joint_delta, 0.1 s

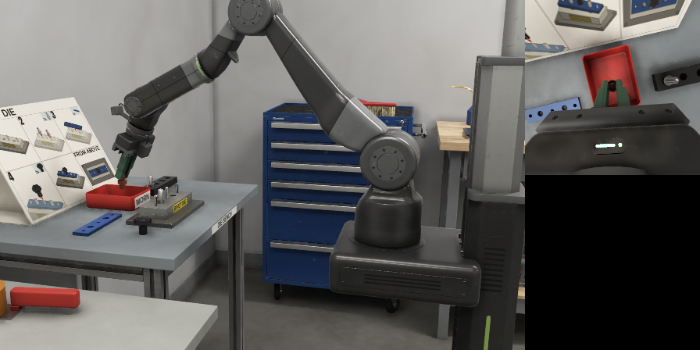R joints 3 51 66 -5 36 9, 760 -108 86, 44 -7 -90, -15 -99 0, 13. Torso joints 464. Base. Camera 9 1271 428, 25 -94 -22, -97 -26 0

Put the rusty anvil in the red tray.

R499522511495467506494 B500500500
